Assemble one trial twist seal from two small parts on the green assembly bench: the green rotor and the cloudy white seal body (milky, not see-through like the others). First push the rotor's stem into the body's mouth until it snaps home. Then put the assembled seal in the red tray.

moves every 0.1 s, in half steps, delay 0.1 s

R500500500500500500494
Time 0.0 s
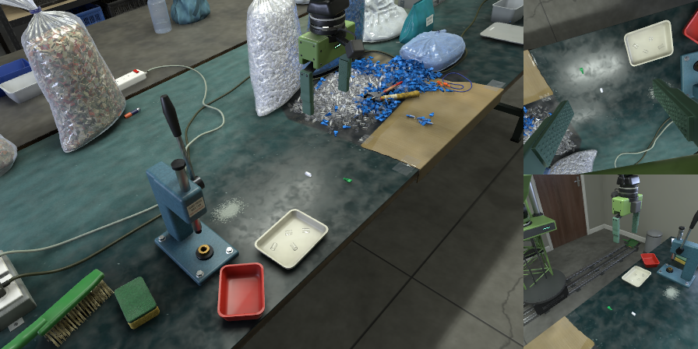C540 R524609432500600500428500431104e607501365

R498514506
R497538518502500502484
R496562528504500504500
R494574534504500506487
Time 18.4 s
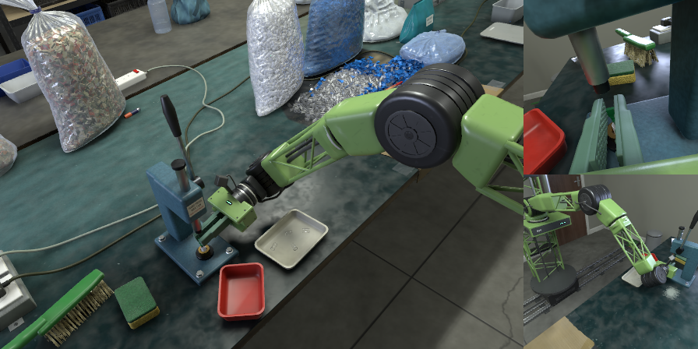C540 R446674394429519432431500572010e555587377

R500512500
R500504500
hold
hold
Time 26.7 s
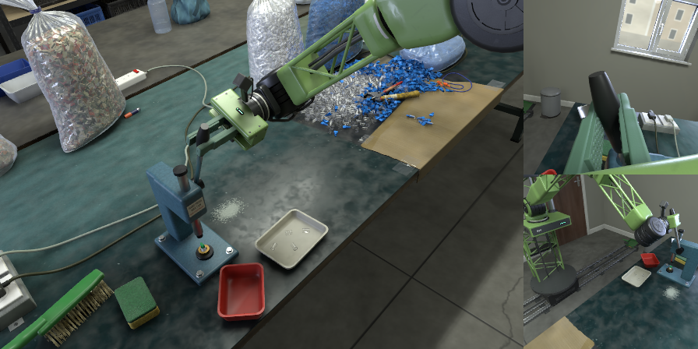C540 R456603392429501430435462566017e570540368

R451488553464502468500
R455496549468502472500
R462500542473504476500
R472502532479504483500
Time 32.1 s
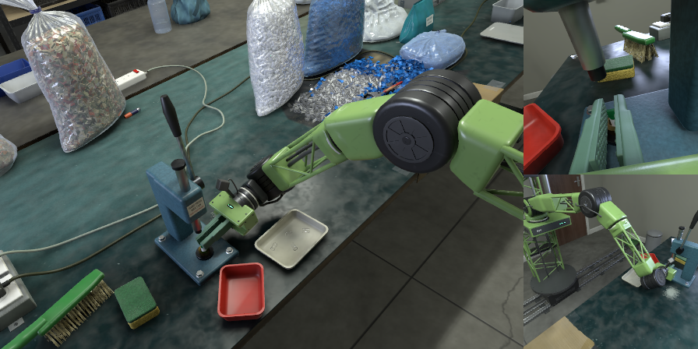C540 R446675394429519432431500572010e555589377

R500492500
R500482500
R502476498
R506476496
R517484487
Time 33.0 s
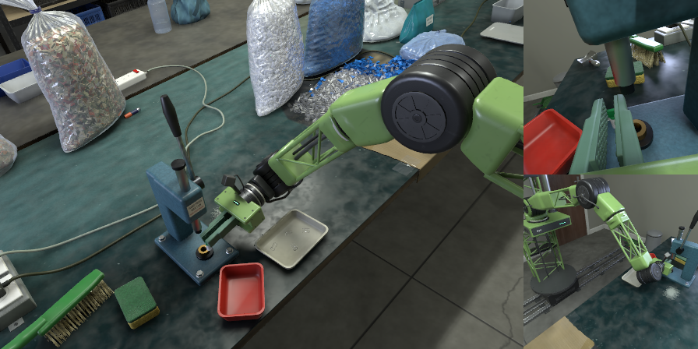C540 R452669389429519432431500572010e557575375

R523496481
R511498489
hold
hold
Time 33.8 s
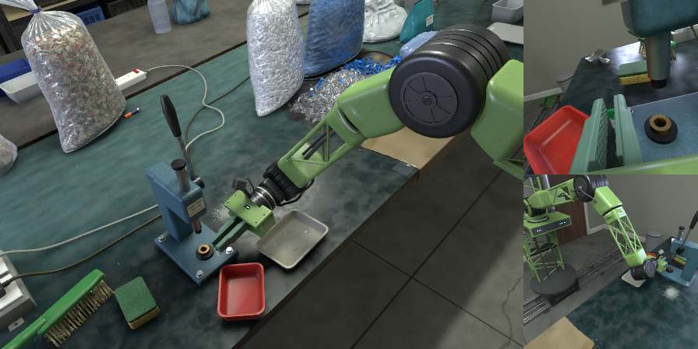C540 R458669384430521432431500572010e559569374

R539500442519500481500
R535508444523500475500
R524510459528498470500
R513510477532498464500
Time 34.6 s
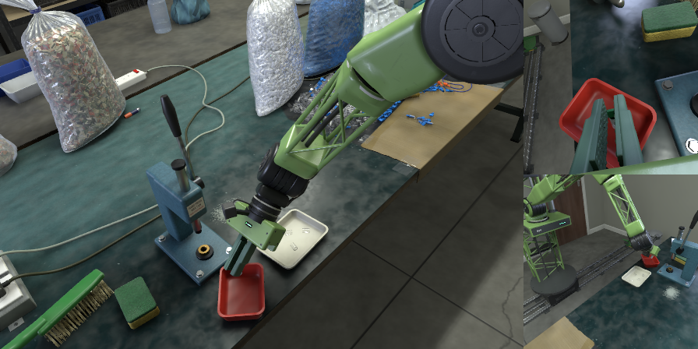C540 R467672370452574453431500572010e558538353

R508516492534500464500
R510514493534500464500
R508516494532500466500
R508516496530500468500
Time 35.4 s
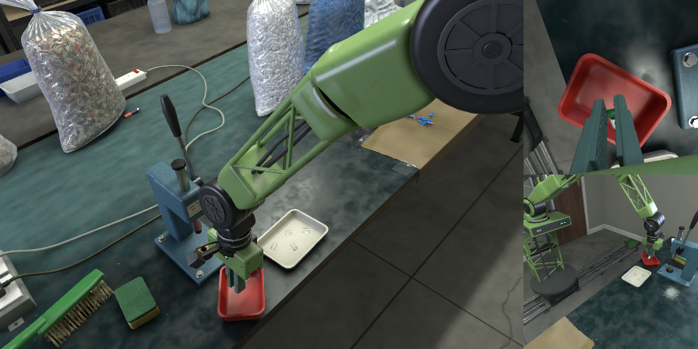C540 R471683368494600494430500572010e546537333

R504540500509502489500
R502536500
R502524500502500498500
hold
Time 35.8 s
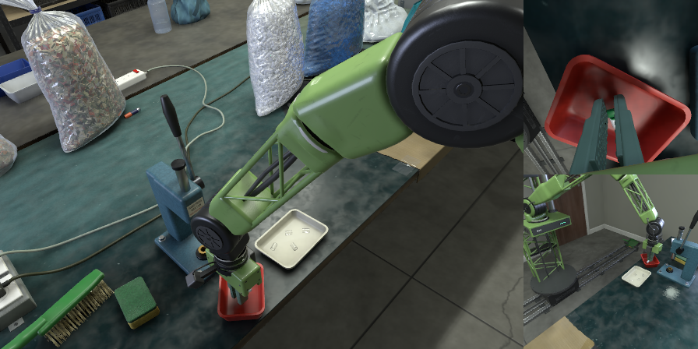C540 R471690368499600499431500572011e542542332

hold
hold
hold
hold
R500500500500500500510
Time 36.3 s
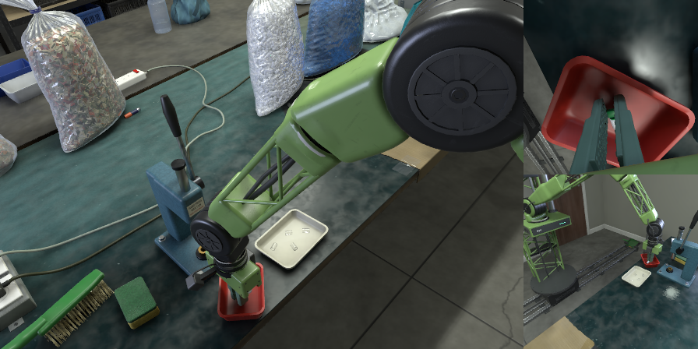C540 R471690368499600499431500572010e542542332

hold
hold
hold
R500496500
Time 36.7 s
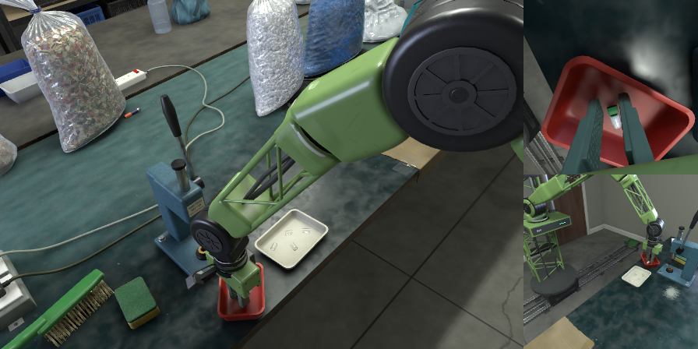C540 R471690368499600499431500572021e542542332

R502474500
R502446502500500500509
R504422506
R508416508500500500515
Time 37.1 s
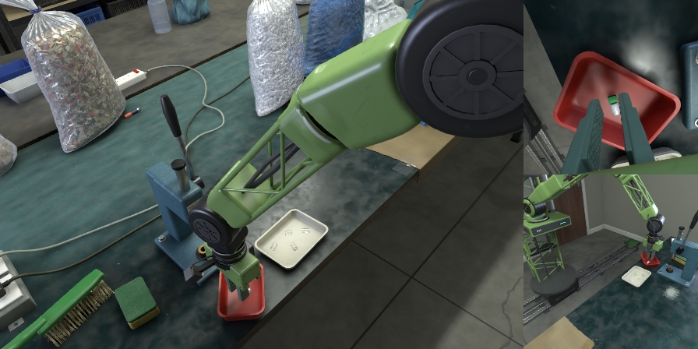C540 R472680368499600499431500572030e545535331

R510416507
R508424508500500500504
R506442508
R504456506
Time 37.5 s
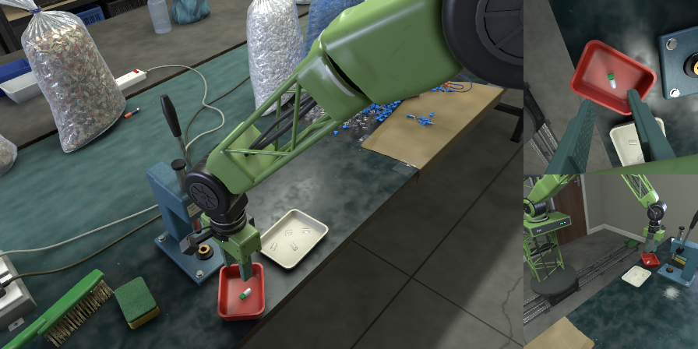C540 R473665370499600499431500572040e550527329

R502476502
hold
hold
hold
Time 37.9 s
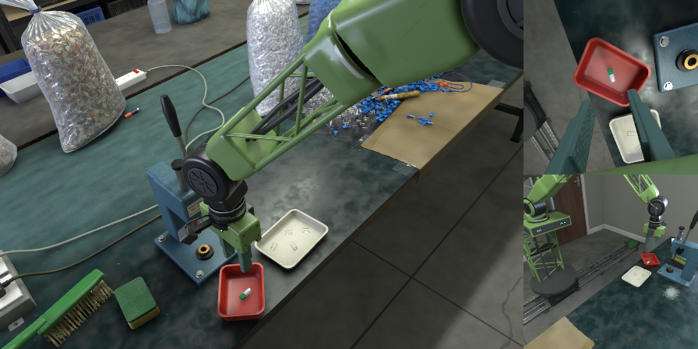C540 R474660370499600499431500572040e553523329

hold
hold
hold
hold
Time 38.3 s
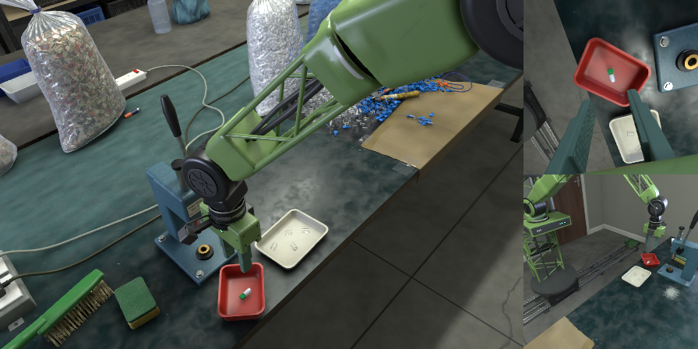C540 R474660370499600499431500572040e553523329

hold
hold
hold
hold
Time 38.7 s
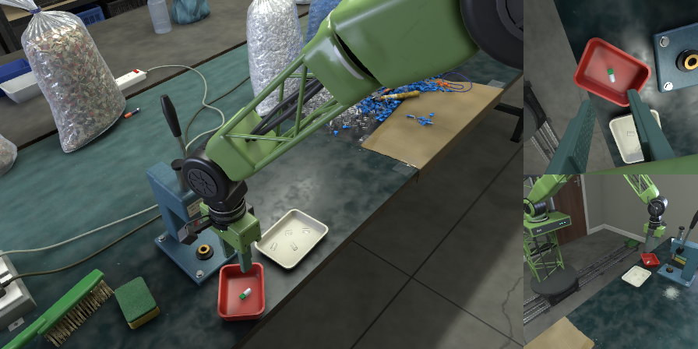C540 R474660370499600499431500572040e553523329

done
